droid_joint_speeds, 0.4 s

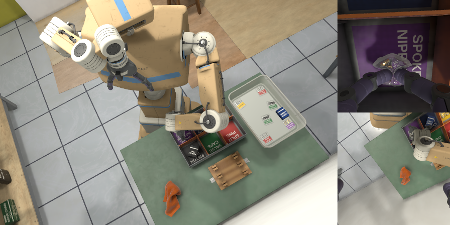R joints 154 -18 -124 51 67 108 -147, 254 44 618, 9 0 -100, 0 100 0, 126, tips 0 -74 146, 0 74 147. L joints 69 16 -118 107 -62 -30 33, 235 160 28, 0 0 -100, 83 56 0, 2, tips 0 9 145, 0 -9 144. Torso joints 644. Base. Camera 658 331 1440, -36 -16 -92, -10 99 -13

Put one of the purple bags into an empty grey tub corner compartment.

[0.00, 0.00, 0.00, 0.00, 0.00, 0.00, 0.00, 0.00, 0.000, 0.000, 0.000, 0.000, 0.000, 0.000, 0.24, 0.09, 0.13, 0.42, -0.28, 0.11, 0.35, 0.57, 0.000, 0.091, 0.012, 0.000, -0.094, 0.015, 0.000, 0.000, 0.000, 0.000]
